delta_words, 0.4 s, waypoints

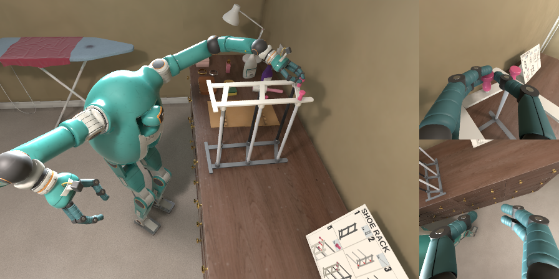R -282 658 356, 58 81 4, -11 14 -98, 42, tips 0 -30 146, 12 29 146, -12 29 146. L 427 611 973, 76 32 -56, -60 2 -80, 9, tips 0 16 145, 12 -3 145, -12 -17 148. Base. Camera 1105, 3 72 69, 100 -4 0

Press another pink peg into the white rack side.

R right 0 open 1t500500500i500500500m500500500 L left 1 down 4 tipnear 1 tipright 3 close 9t500495498i500500500m500507498
